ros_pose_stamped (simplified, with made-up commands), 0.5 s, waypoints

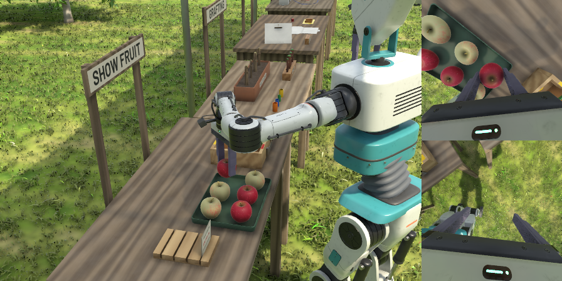R 377 -341 326, 0 0 -100, 0 -100 0, 128. L 343 421 79, 0 0 -100, 99 -11 0, 66. Base. Camera -846 1275 926, 74 -50 -45, -57 -82 -4
right_pose: {position: {x: 0.3767, y: -0.3407, z: 0.3263}, orientation: {x: -1.000, y: 0.000, z: 0.000, w: 0.000}}
right_gripper: {position: 0.1280}
left_pose: {position: {x: 0.3427, y: 0.4211, z: 0.0793}, orientation: {x: 0.747, y: 0.665, z: 0.002, w: 0.001}}
left_gripper: {position: 0.0658}
base: {forward: 0.0000, left: 0.0000, turn_left: 0.000}

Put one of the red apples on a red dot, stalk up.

right_pose: {position: {x: 0.3767, y: -0.3408, z: 0.3262}, orientation: {x: -1.000, y: 0.000, z: 0.000, w: 0.000}}
left_pose: {position: {x: 0.4035, y: 0.3623, z: 0.1254}, orientation: {x: 0.747, y: 0.665, z: 0.001, w: 0.000}}
left_gripper: {position: 0.0611}
